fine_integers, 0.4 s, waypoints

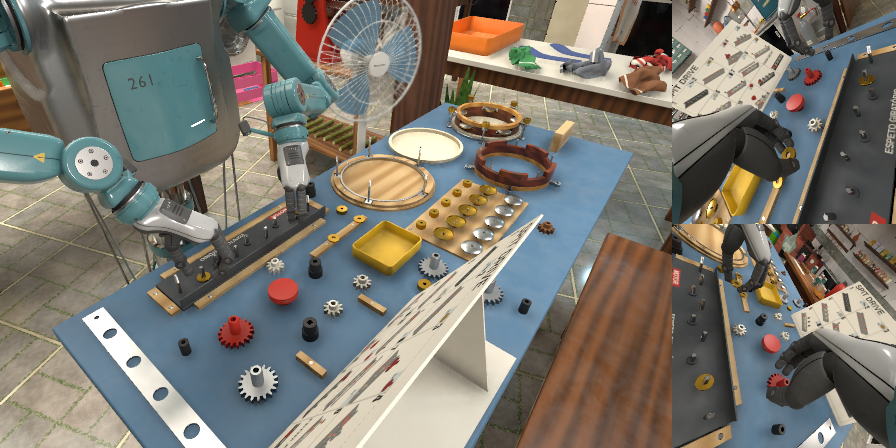R 418 -160 106, 0 0 -100, 75 66 0, 29, tips 15 25 125, 24 69 125, 7 68 125. L 397 69 83, 0 1 -100, -83 56 0, 17, tips 15 -32 124, 23 -63 125, 6 -65 125. Base. Camera 885 -393 560, -50 62 -60, 77 64 1
41779,-15978,10560,-12939,-28601,18,2878,1486,2481,12459,2358,6874,12532,684,6845,12510,39693,6894,8258,-14766,27680,70,1746,1537,-3152,12429,2336,-6303,12517,620,-6493,12525,0,0,0

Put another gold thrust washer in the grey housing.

42213,-16302,10285,-13240,-28504,-23,2910,1502,2469,12458,2355,6872,12529,681,6852,12506,34309,-3168,7714,-7605,30456,43,249,1550,-4076,12194,2270,-5957,12444,605,-5807,12328,2,4,0
